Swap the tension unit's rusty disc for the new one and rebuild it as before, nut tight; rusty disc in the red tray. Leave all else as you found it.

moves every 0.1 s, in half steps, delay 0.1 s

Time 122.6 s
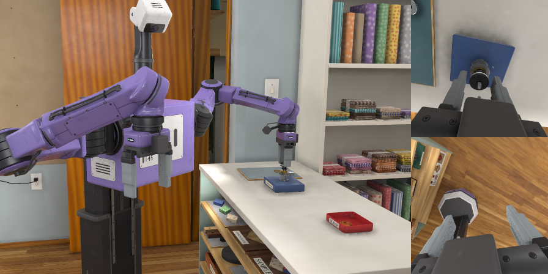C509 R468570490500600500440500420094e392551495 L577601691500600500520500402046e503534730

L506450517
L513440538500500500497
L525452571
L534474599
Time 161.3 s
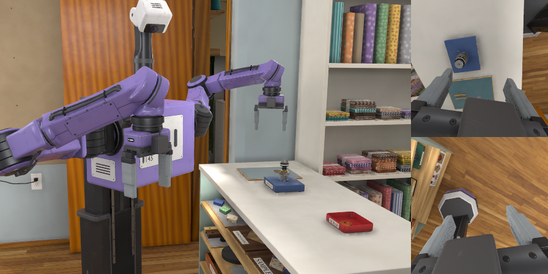C509 R468570490500600500440500420094e392551495 L560566685500600500401500514094e492530730

hold
hold
hold
hold
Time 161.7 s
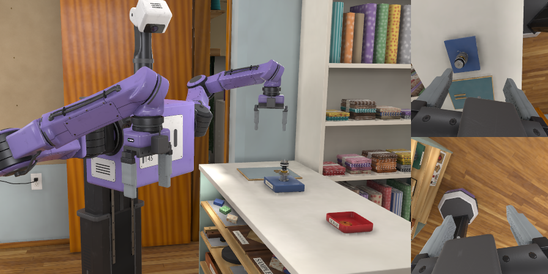C509 R468570490500600500440500420094e392551495 L560566685500600500401500514094e492530730

hold
hold
hold
hold
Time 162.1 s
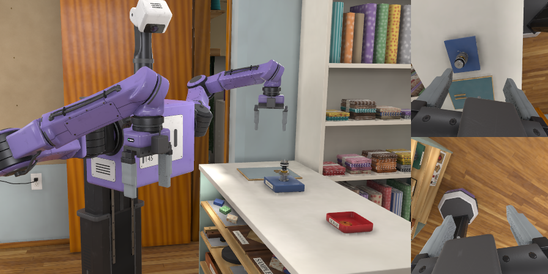C509 R468570490500600500440500420094e392551495 L560566685500600500401500514094e492530730

done
